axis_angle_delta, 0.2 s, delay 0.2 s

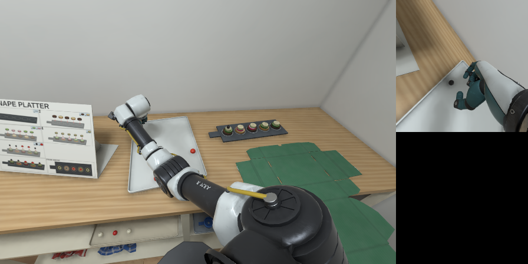R 687 -298 59, -1 0 -100, 96 -28 -1, 24, tips 16 20 107, 17 74 108, 6 44 74, -10 40 66, -22 39 60. Base. Head -46 40. Camera 72 -64 586, 50 -55 -67, -72 -69 3

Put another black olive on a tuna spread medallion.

position: 0.9 1.0 -2.4; rotation: 0.01 -0.25 0.97 2.6; gripper: 2.4; thumb: 0.0 0.0 0.0; index: -0.1 0.0 0.0; middle: 0.0 0.0 0.0; ring: 0.0 0.0 0.0; little: 0.0 0.0 -0.1
base: 0.0 0.0 0.0
